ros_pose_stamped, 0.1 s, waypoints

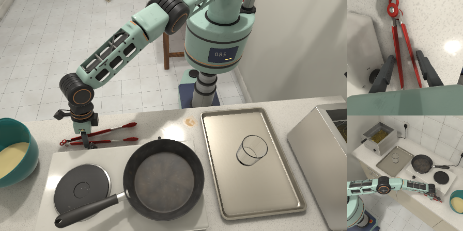R 591 -618 920, 22 -17 -96, -97 -8 -21, 48. Camera 942 -343 1580, -54 6 -84, 11 99 1
pose: {position: {x: 0.5913, y: -0.6185, z: 0.9202}, orientation: {x: -0.723, y: 0.677, z: -0.140, w: 0.011}}
gripper: {position: 0.0476}

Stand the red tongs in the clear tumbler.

pose: {position: {x: 0.5912, y: -0.6188, z: 0.9182}, orientation: {x: -0.723, y: 0.676, z: -0.141, w: 0.012}}
gripper: {position: 0.0077}
